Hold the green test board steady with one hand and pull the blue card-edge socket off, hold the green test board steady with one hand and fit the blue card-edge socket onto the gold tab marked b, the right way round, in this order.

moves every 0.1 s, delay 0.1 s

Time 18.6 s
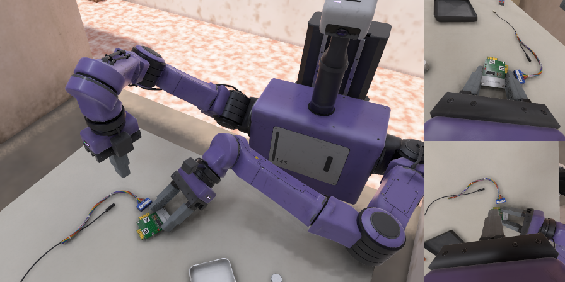C545 R450636361500600500570500571039e451616437 L466661351428550452445500583050e575649333

R509552505500497500500
R510555505500497500500
R510554505500497500500
R508546504
R506536503
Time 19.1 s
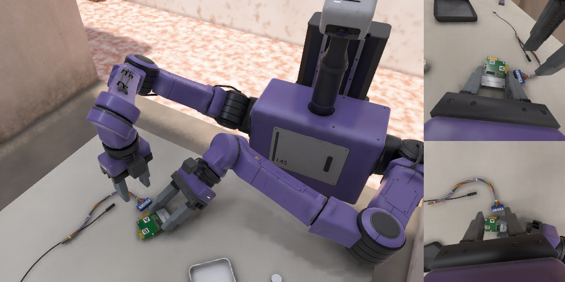C545 R453654363500600500568500574046e444627443 L466661351428550452445500583050e575649333

R503526502
R501518501
R501511500
R500506500
R500503500
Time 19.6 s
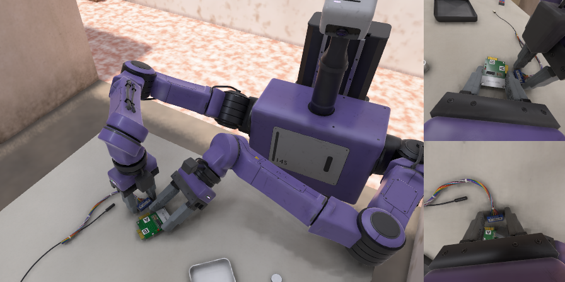C545 R454664364500600500567500574046e443630444 L466661351428550452445500583050e575649333

hold
hold
hold
R501500500500500500460
R501500500500500500460
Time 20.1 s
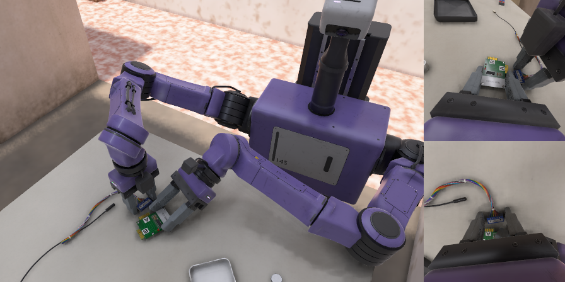C545 R454664364500600500567500574034e443631444 L466661351428550452445500583050e575649333

R500500500500500500466
hold
R500499500
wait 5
R500484500500499500500
R500468500e505487495 L501500500500499500500
R499450499500497500500e510478492 L501499500500498500500
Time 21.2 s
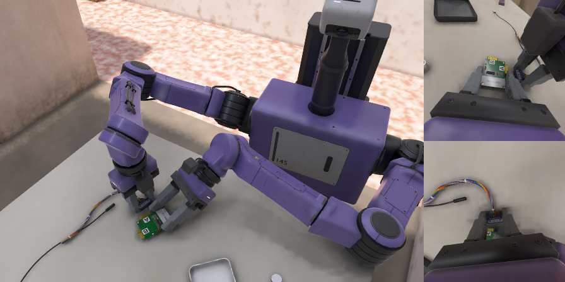C545 R454662364500600500567500574035e443629444 L466661351428550452445500583050e575649333

R498441499500495500500e514472489 L502499500
R496435497500490500500e518468487 L502499500500497500500
R494436495500486501500
R493443493500482501500 L501500500500498500500
R493453492500479501500e521471484 L501500500500498500500
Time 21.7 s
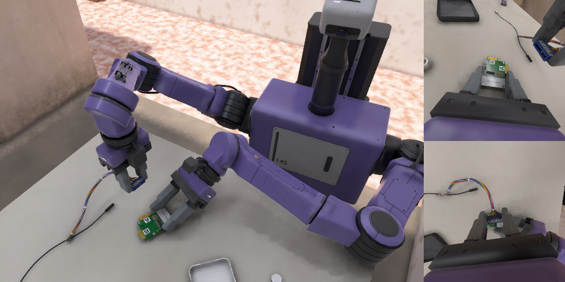C545 R452639363500600500558500581035e450617438 L466661351429550450442500582050e575649334

R493465490500476500500e519477485 L502500500500497500500
R493475489499475500500e516482485
R494483488499475500500e512488486 L502500501500497500500
R495488488499476501500e510492486
R496493487500476501500e508494485 L501499500500498500500
